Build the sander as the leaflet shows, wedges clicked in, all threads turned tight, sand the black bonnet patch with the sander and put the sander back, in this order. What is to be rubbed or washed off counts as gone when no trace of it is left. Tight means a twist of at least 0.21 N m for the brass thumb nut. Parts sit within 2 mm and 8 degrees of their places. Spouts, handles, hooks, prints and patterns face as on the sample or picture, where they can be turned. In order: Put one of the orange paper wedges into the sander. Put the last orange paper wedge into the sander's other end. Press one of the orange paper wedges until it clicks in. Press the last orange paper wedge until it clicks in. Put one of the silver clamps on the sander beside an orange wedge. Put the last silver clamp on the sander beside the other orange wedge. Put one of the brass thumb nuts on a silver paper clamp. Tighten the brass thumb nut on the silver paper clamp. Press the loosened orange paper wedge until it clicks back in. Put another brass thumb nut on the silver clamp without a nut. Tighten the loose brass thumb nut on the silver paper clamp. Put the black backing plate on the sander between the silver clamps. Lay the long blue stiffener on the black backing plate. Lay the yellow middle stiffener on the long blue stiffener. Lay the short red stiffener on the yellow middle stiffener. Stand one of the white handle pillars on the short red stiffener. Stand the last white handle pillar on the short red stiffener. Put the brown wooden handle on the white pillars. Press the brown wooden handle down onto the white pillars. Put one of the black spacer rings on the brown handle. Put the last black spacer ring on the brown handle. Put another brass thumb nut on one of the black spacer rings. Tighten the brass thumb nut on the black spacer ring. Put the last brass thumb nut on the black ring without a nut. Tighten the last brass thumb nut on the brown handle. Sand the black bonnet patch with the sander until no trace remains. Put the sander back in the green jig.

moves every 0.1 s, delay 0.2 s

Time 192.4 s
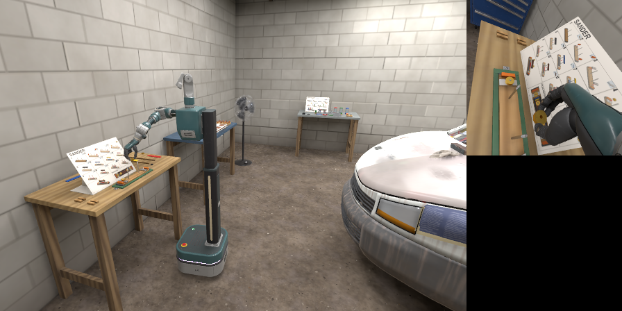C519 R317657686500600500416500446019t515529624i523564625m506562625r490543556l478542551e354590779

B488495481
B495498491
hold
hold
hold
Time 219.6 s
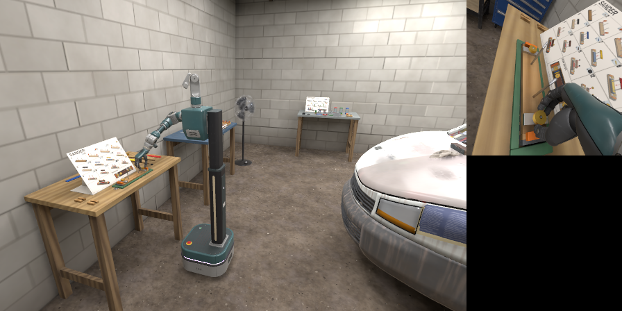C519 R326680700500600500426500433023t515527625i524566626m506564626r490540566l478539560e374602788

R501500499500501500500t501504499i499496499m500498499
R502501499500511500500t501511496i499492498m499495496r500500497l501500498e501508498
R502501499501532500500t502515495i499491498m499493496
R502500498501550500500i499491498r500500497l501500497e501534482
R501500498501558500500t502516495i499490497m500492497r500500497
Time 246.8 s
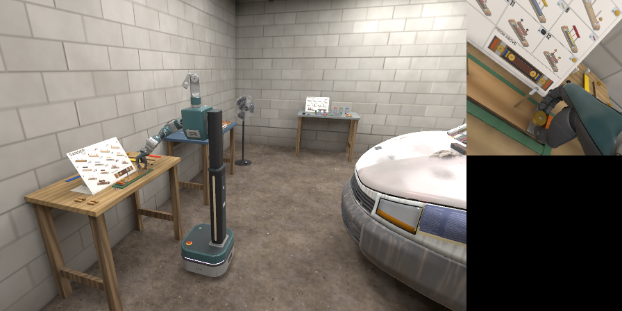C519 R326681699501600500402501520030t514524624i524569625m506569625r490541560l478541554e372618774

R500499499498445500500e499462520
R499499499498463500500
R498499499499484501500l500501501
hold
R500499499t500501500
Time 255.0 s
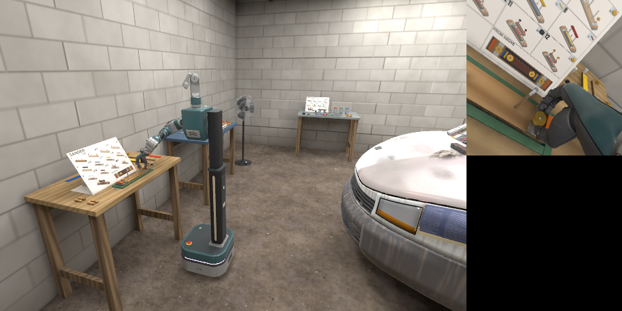C519 R326681699500600500405500530029t514525624i524568625m506569624r491540560l479540555e372620771

Rt501502500i500498500m500498500r500500504l500500502
R501501499t501504500i500496500m500495500l500500501
R502502499i500496500m500495500
Rt500503500i500496500m500495500
R502500499500501500500t500498500i500501500m500495500
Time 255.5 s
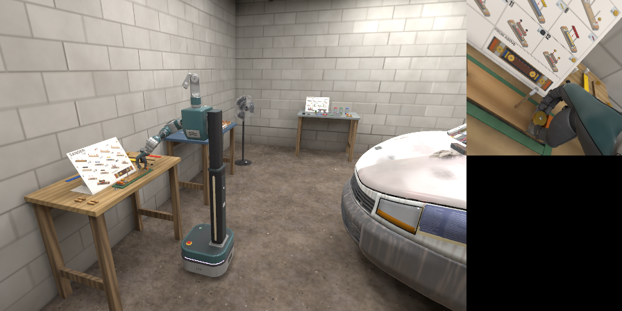C519 R326681699500600500405500530026t515526624i524567625m506567625r491540566l479539559e372620771

R501500499t501509498i499495499m500495498r499500499l500500499
R501500499500504500500t502522493i498489497m499490495r500500497l501500497
R501500499500517500500t502524493i498489497r500500497e498505485
R501500499501533500500t502521493i499491497r500500497l501501497
R500500498501542500500t503522493i499489497m500490496r500500497
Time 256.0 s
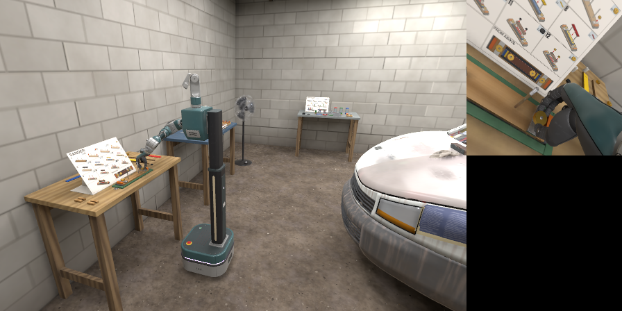C519 R327681699500600500405501533019t515529624i524564625m506562625r490540565l479539558e372620771

R500500498501544500500r500500497l500500498
R500500498501545500500t506525491i498488496m500487495r500500497l500500498
R501500498501542500500t508528489i497487495m499486493r500500497l500500498e498504463
R501500498500528500500t509530488i497486495m499484493l500501498
Rr500501498l500501498e496493491
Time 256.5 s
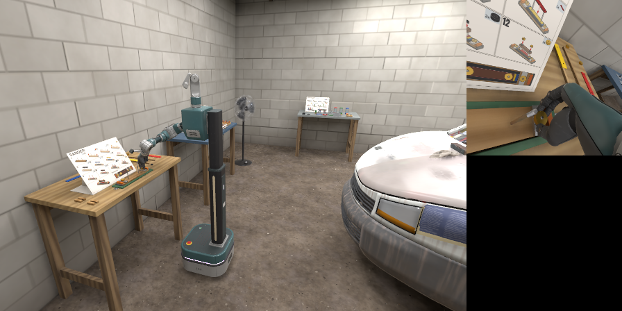C519 R326681699500600500445500584018t511530624i524563625m506563625r490540560l479540554e373628754

Rt511530488
R501499500500500500500r499501499l500501499
hold
Rt512530488r500501499l500501499
R500500499
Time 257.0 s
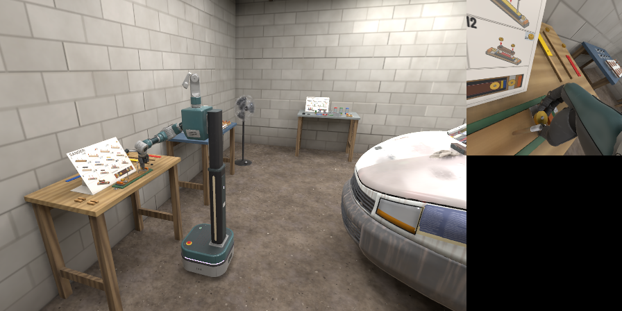C519 R327681699500600500467500595017t510530623i524563625m506563625r490541557l478541552e372627748

Rt506516496i499493498m500492497
R500500499500500500500t499500500i500499500m500500501r500499501l500499501
Rt500499500i500501500m500501500
R501500499t500499500i500502500m500502500
R501500499500489500500t501499500i500502500m500502500
R501500500500470500500t501498500i500503500m500503500
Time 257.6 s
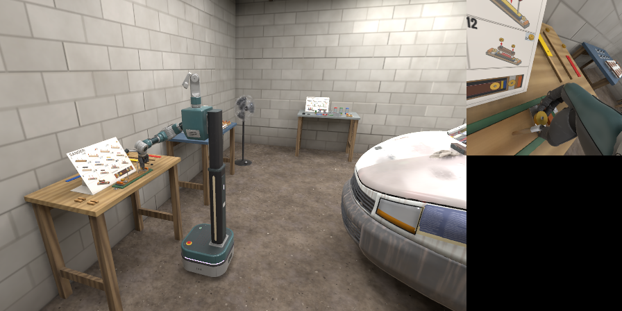C519 R326681699500600500467500594020t510528624i524564625m506563626r490541557l478541552e371626748

R501501501499455500500t502496500i499505500m500505500r500500502l501499502
R501501502499450501500t503497500m501506500r499501504l501498503e503493545
R501501502499450501500t503498500i500502500r500500504l501499506
R501501501500450501500t503500500m501504500l500499504
R501499500500449500500i500499500m500499500r500500502l500500504e504477544
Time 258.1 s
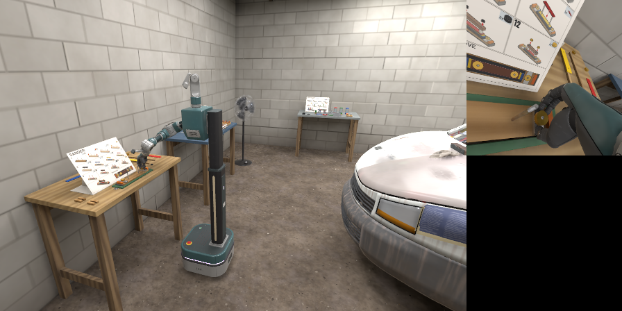C519 R326681699500600500425500566029t512525624i523570625m506569625r490541560l479540554e371623761

R501499500499449500500r500500502l500500502
R500499500499449500500r500500502e506474538
R500500500499450500500r500500502
R499499499499460501500r500500502e502474521
R499499500498479501500t500500501
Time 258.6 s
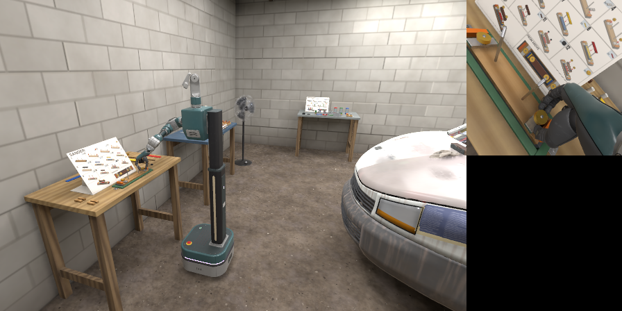C519 R327682699500600501401500484030t515525624i524569625m506570625r490540564l478539559e374614781

R499500500499494500500t498499501
hold
Rt498497500
Rt498502500i500498500m500497500
Rt498504500i500495500m500495500
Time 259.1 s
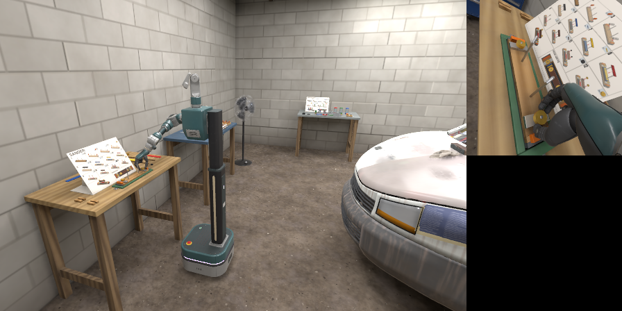C519 R326681699500600500414500450028t516526624i524569625m506570625r490540566l479539559e374607787

Rm500495500
Rt499499500i500495500m500495500
Ri500500499m500495500
R501500499500501500500m500495500
R501500499500503500500t499506499i499496499m500498499
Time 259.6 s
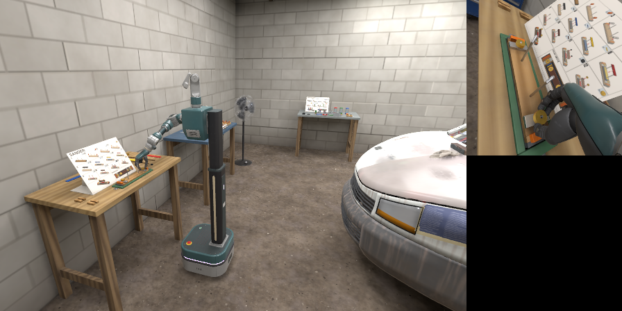C519 R326682700500600500413500450022t516528625i524566626m506564626r490540566l479539559e375607787

R502500499501513500500t501519495i499489498m500493496r500500498l500500498
R502500499501524500500t502529489i498485496m499488493r500500497
R502500499501531500500t502523492i498488496m499490495l501500497e498518484
R501500499500532500500t505525491i498487496m499488495r500500497
R500500499501528500500t509527489i498486495m499485493r500500497l501501498
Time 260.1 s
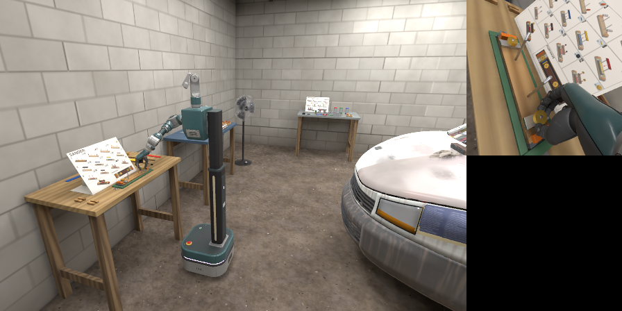C519 R326682700500600500406500465018t513530624i524564625m506562625r490540564l478539558e375611785

R500500499501524500500t512530487i497486495m499484492r500500497l501501498
R500500499501521500500i497486495r500500497l500500498e496508482
R501500498500521500500t514530488i496485495m500486494l500500498
R501500498500521500500r500501497l500500498
R501500498501520499500
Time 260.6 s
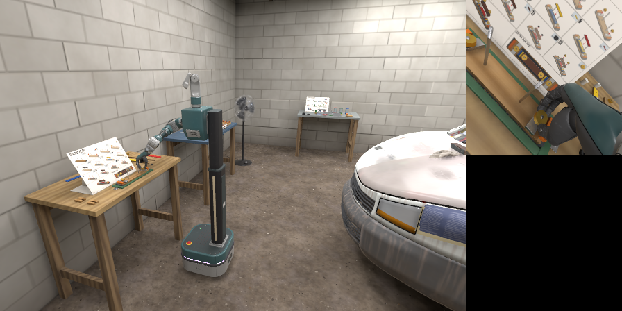C519 R327682700500600500401500511016t509531623i525562625m505561624r490540560l479540554e374618777

R500500498501520499500t516530487i496484494l500501498
R500500498501519500500t517530487r499501499e497506482
R501500498500513500500
Rt519530487r499501499l500501500
hold
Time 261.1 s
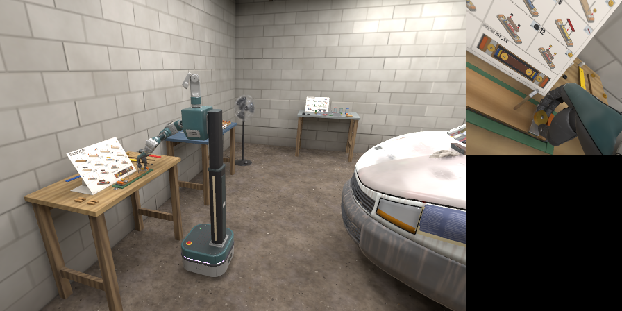C519 R327682699500600500410500543015t508531623i525562625m505561625r490541557l479541551e373622768

Rt521530486i496483493r500501499
hold
R500500498500505500500
R500500498500510500500t521531486i496482493
R500500498501515500500
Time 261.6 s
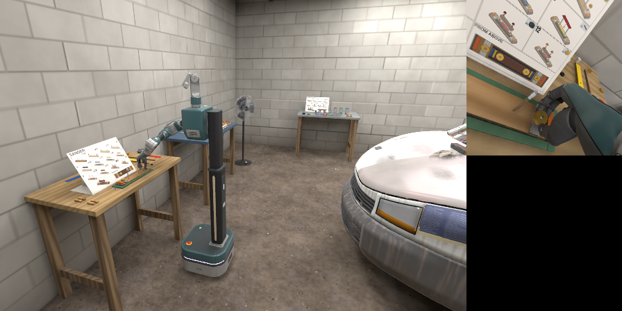C519 R327682699500600500411500547015t508531623i525563625m505561625r490543556l478542551e372623767

R500500498501516499500
R500500498500513499500
R500500499500508500500i495481492m500488494
hold
Rt512531486i495482493
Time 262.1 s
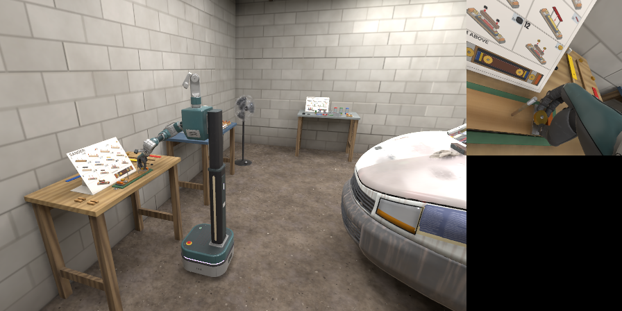C519 R327682699500600500422500562016t510531623i525562625m505561625r490543556l478542551e373625762

hold
Rt509524491i497486495m500489495
R501499500t503509498i499495499m500496499
R500499500500501500500t500499500i501500500m500501500
R500499500i500501500m500501500
R501499500500497500500t501499500i500502500m500502500
R501500500500480500500t501499500i500502500m500503500e499490518
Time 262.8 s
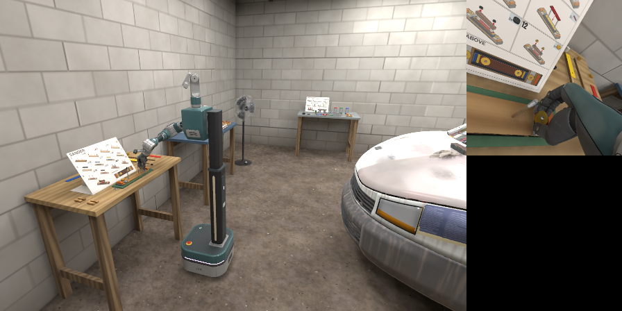C519 R327681699500600500423500564020t517528624i525563625m505562625r490543556l478542551e372625761

R501500500500462500500t501496500i500505500m500506500r500499501l500499501
R501500501499451500500t499497500i499505500m501505500r500499502l500500503e502477543
R501500501499448500500t498498500i499503500r500498506l500499504
R501499500499448500500t498500500m501501500r500499504l501497504e506474541
R501499499499451500500t498500500l501498504
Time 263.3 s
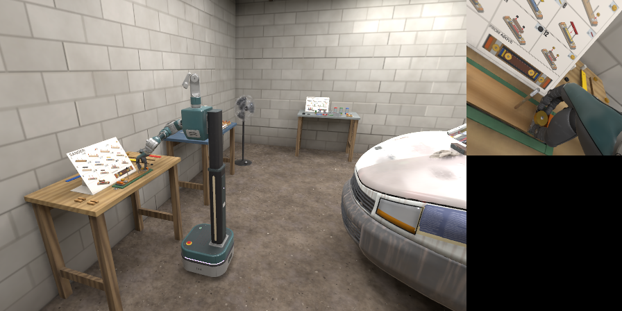C519 R327682699500600500404500527030t518524624i525569625m505568625r490542557l478541552e373620772

R500499499499468501500r500499503l501499504
R500499499499486501500l500500502
Rt499500500r500499503l500500502
Rr500500502
hold
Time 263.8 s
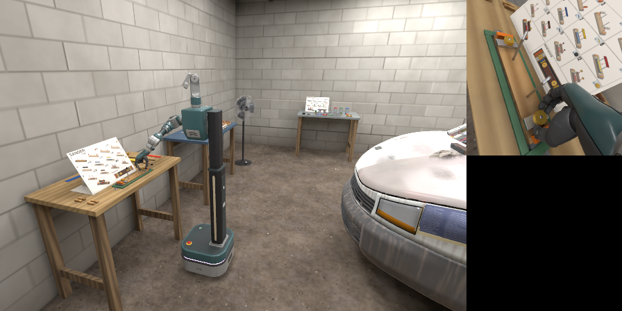C519 R326681700500600500407500464030t516524624i524570625m506569625r490540563l478539559e375611785

Rt499505500i500495500m500495500r500501501
R501500499
Rt500505500i500495500m500495500
R501500499500501500500t500499500i499499500m500495500
Rt500501500i499499500m501500500
Rt501513497i499493498m500495498r500500499l501500499
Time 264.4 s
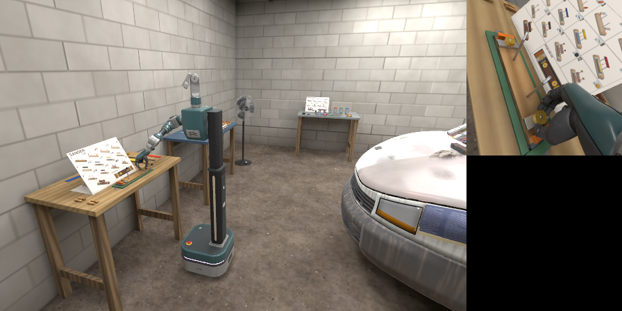C519 R327681700500600500407500464023t515527625i524566626m506565625r490540566l478539560e375611785

R502500499500501500500t502525492i498488496m500490495r500500497l501500497
R501500499i498488496
R501500499500505500500t502523492i498487496m499489495r500500497l501500497
R501500498500512500500r500500497e498504493
R501500498500518500500l501501498
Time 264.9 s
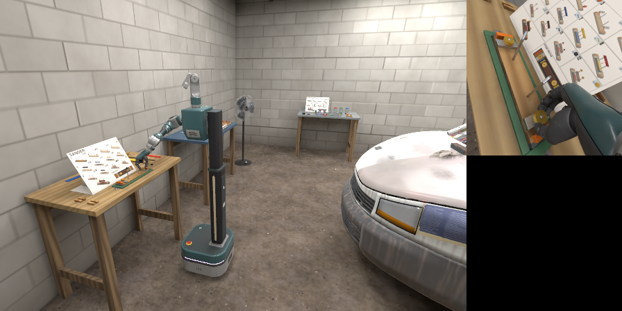C519 R327682700500600500406500465019t515530624i524565625m506563625r490540563l479539557e375612785

R501500499501520500500i498487496r500500497l500500498
R501500499501520499500
R501500499501520499500t508525491i497486496m500488496r500501497l500500498
R501500499500520500500t510528489i497485495m500486494l500501498
R501500499500521500500t511530487i497484494e497508485
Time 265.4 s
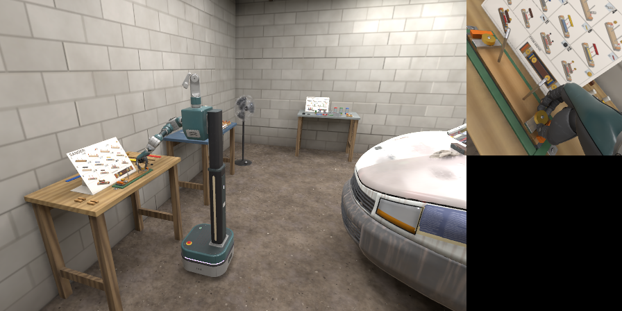C519 R327682699500600500400500492018t510531624i525564625m505563625r490540559l479539554e374616781

R501500498501516500500t512531487r499501499l500501499
R500499498501509500500l500501499
Rt514530488m500486494r500501499
hold
Rt516530487r500502499l500501499
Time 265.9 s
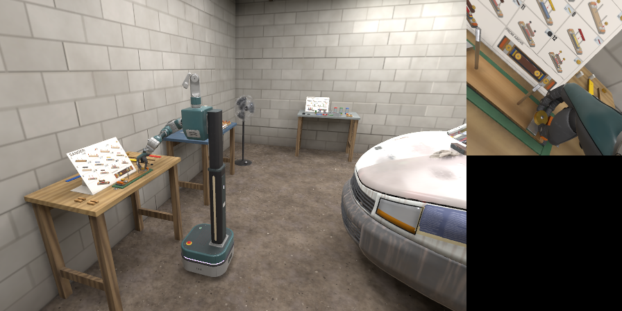C519 R327682699500600500402500520015t508532623i525562625m505562625r490542557l478541552e373619774

R501500499500501500500
R501500499500506500500
R501500499500512500500t517531486i496484494m499486493
R500500498501515500500
R500500498501515500500
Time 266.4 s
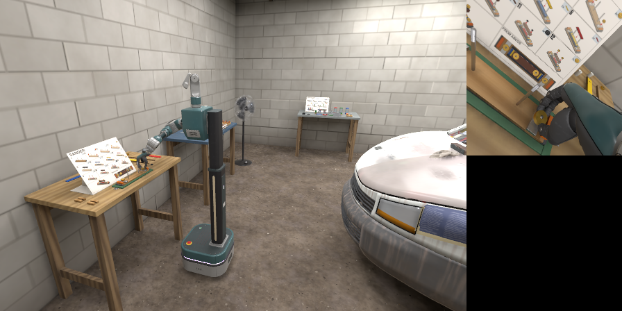C519 R327682700500600499403500525015t509532623i525562625m506562625r490543556l478542551e373620774

R500499497500510500500t517529487i495482493m500490496
hold
hold
Rt513523492i497485495m500494497
Rt505508498i499495499m500498499
Rt500499500i500501500m500501500
